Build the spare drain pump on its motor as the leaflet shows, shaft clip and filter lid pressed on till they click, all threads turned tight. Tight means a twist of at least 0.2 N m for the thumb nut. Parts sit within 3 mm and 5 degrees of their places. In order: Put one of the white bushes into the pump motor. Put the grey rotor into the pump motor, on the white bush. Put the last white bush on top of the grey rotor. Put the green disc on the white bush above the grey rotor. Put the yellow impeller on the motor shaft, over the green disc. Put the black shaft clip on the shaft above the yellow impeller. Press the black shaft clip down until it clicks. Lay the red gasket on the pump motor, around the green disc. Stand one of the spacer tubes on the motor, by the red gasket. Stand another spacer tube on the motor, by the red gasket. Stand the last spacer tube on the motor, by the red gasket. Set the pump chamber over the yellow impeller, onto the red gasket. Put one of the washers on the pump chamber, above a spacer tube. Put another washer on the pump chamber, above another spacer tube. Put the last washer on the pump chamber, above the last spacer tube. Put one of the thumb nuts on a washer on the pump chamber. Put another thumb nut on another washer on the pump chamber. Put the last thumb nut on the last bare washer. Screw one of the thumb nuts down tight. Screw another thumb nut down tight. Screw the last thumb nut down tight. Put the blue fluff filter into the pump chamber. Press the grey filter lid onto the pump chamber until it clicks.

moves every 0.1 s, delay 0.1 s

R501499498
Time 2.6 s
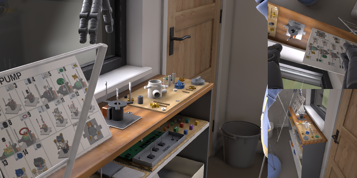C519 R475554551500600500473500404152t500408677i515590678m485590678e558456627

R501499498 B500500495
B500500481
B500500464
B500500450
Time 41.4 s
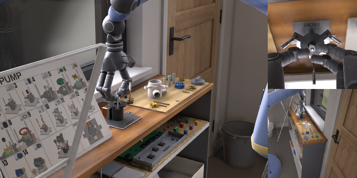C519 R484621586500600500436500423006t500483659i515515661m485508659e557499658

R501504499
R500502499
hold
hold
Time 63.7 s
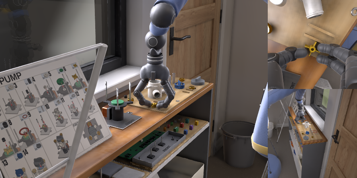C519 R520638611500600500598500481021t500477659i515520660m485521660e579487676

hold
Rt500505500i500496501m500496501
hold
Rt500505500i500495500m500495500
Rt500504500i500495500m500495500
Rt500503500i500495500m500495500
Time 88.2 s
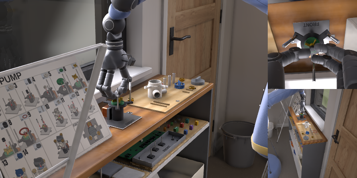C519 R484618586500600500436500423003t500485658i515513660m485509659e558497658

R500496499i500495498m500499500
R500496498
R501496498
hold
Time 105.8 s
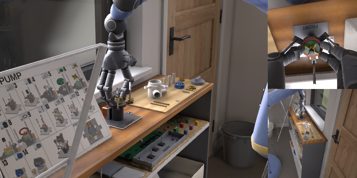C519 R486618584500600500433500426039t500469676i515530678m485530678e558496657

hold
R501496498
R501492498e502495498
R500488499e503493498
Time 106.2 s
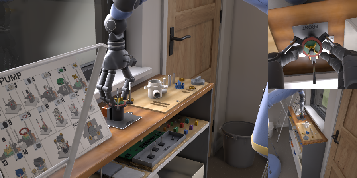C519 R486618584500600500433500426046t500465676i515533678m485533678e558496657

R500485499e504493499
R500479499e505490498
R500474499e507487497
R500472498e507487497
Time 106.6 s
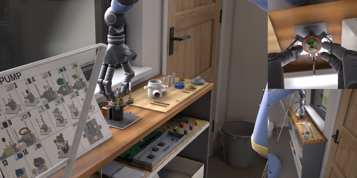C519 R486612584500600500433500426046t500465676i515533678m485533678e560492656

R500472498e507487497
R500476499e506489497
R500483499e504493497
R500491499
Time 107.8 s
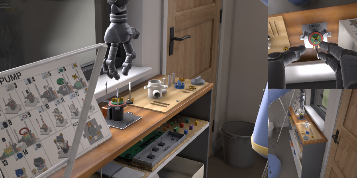C519 R489596589500600500435500424029t500473676i515524678m485524678e569482660

R529509552500485500500t500499500i500499500m500498500e534499539
R531510554500484499500t500504498i500494498m500494498e536502539
R531510554500485499500t500501500i500499500m500499500e537503538
R531511554500486499500t500506499i500496499m500496499e537504537
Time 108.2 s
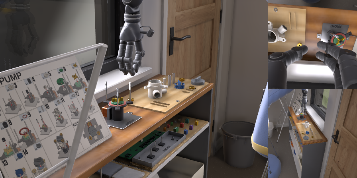C519 R500599612500600500451500413020t500477676i515520678m485520678e583481676

R531510555501487500500t500510497i500493498m500493498e539504535
R531510555501487500500t500499501i500501501m500501501e540505532
R531510554501486499500i500503501m500504501e540507530
R531510553501486499500t500494502e539507528
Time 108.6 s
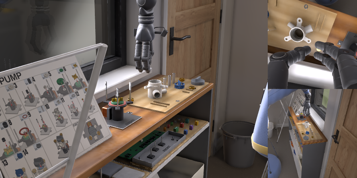C519 R513605636499600500470499405008t500485674i515515677m485515677e601483692

R529510551501487499500e538507525
R524509543501486500500e532506520
R520508535501485500500e526506515
R517510529501491499500e520508513
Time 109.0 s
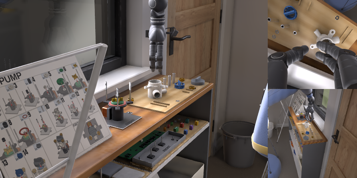C519 R525610658500600500491500400018t500479676i515519678m485520678e618486703

R515513525e516511513
R511516518e510512512
R506515509e503510508
R503509503
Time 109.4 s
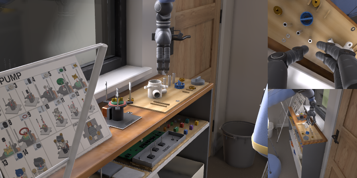C519 R531615670500600500499500400018t500479676i515520678m485520678e625489708

hold
hold
hold
R500499499
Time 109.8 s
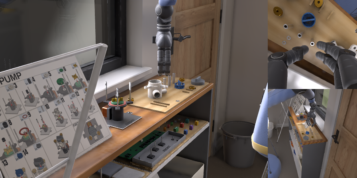C519 R532618671500600500499500400018t500479676i515520678m485520678e625490709

R500501499
R500504499
R500507499
R500508498
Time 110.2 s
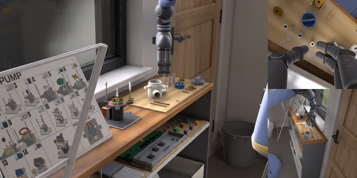C519 R532619671500600500499500400018t500479676i515520678m485520678e624491709

R500510498
R500512499500499501500e499522512
R500512499e500526514
R501510499500500500500e499518509
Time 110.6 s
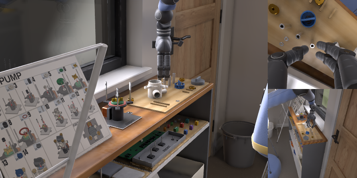C519 R532624671500600500500500400018t500479676i515520678m485520678e623496712

R500505498
R500502498
R500501498
R501500499
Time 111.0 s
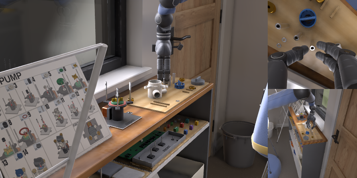C519 R532627671500600500500500400018t500479676i515520678m485520678e622500714

hold
hold
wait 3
R501498498
hold
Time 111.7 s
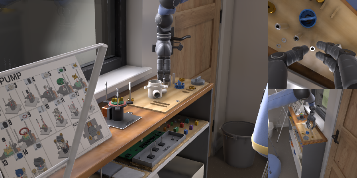C519 R532628671500600500500500400018t500479676i515520678m485520678e622500714

hold
hold
Rt500505500i500496500m500495500
hold
Rt500505500i500496500m500495500
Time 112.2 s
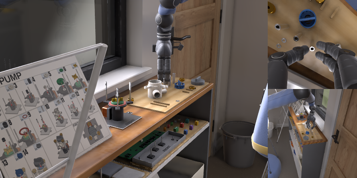C519 R532627671500600500500500400014t500481676i515518678m485518678e622500714

Rt500505500i500495500m500495500
Rt500505500m500495500
Rt500505500i500495500m500495500
Rt500499500i500501500m500495500
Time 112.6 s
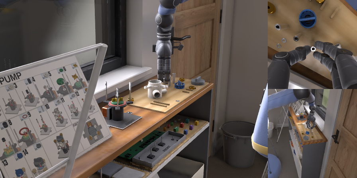C519 R532627671500600500500500400004t500486677i515514678m485512678e622500714

Rt500502499i500498499m500499500
Rt500505498i500495498m500499499
hold
R500498498m500499499
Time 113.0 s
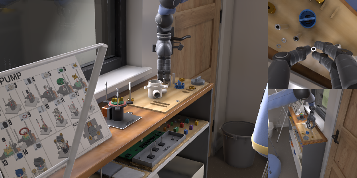C519 R532627671500600500500500400002t500487677i515515678m485509678e622500714

R500496498
R500494499
R500492499
R500490499
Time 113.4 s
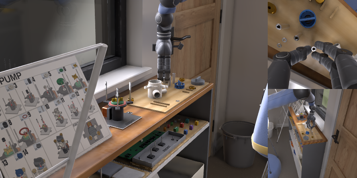C519 R532626671500600500500500400001t500488676i515515679m485508677e623500714

R500489498
R500489498
R500490499
R500492499
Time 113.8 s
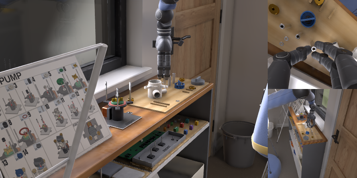C519 R532622671500600500500500400001t500488676i515515679m485508677e624498713

hold
hold
hold
R500489497
R498479493499500500500e503490496
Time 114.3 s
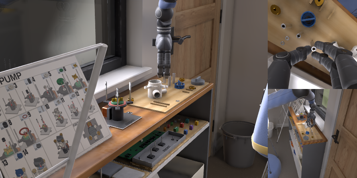C519 R532621671500600500500500400001t500488676i515515679m485508677e624497713

R492471482e497485491
R486470470499501500500e487485487
R479475458499506500500e476488484
R475481449499511500500e467491481
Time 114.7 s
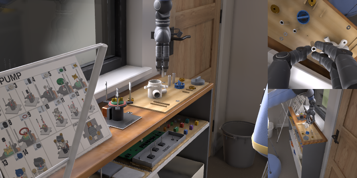C519 R529611664500600499499499400001t500488676i515515679m485508677e623491709

R473485444499512500500e462494479
R472484442499511500500e461494476
R472484440499510500500e460494474
R472485440499509501500e461496473
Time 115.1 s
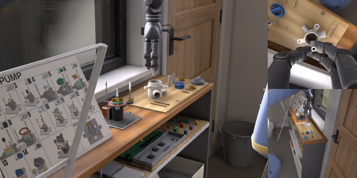C519 R518603641500600498483498402001t500488676i515515679m485508677e607486698

R471485441499509501500e461497471
R472485442498509500500e463497470
R472484441498509500500e463498468
R471484441498509501500e464499466
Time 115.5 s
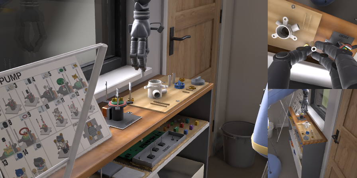C519 R506597616499600497469497405001t500488676i515515679m485508677e590483684

R472485442499509501500e466499465
R474486446499509500500e468500465
R479489454498510500500e474503471
R483493463498510500500e480504478
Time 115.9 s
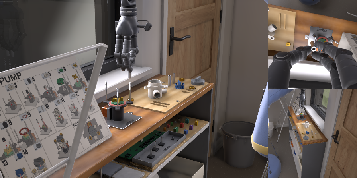C519 R494591591499600496456496410001t500488676i515515679m485508677e575482667

R486496469499506501500
R487500472499502501500
R490507478499500501500
R493511485499500501500
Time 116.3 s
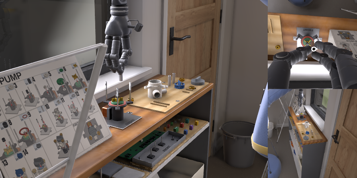C519 R487589577499600494448494415001t500488676i515515679m485508677e567483657

R498508492
R500502497t500503499i500494498
hold
hold
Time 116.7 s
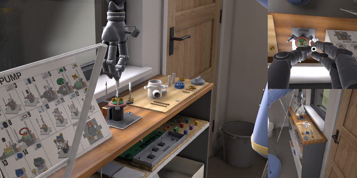C519 R485593573498600493448493415001t500488677i515515679m485508677e563486655

R500499499
R500500499
R500501499
R500503499
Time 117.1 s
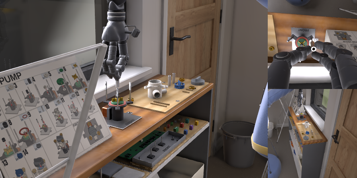C519 R485593574498600493448493415001t500488677i515515679m485508677e564486655

R500504499
R501506499
R501509498
R500513498
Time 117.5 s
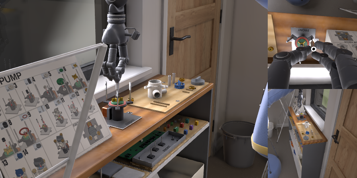C519 R485596574498600493448493415001t500488677i515515679m485508677e563487656

R500517498
R500521499e494512503
R501523499e494512503
R501522499
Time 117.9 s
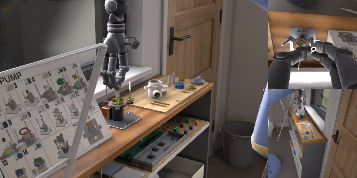C519 R485604574498600493448493415001t500488677i515515679m485508677e561491657

R500517498
R500512498
R501509499
R501506499
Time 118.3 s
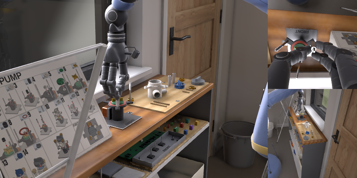C519 R485611574498600493448493415001t500488677i515515679m485508677e558495657

hold
hold
hold
Rt500501500i500497499
Rt500499500i500499500
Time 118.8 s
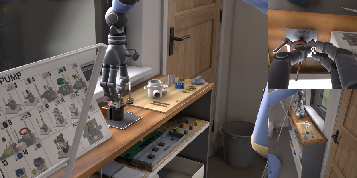C519 R485612574498600493448493415001t500488677i515515679m485508677e558497658

Rt500499500i500502500m500502500
Rt500498500i500503500m500503500
Rt500497500i500504500m500505500
Rt500495500i500505500m500507501
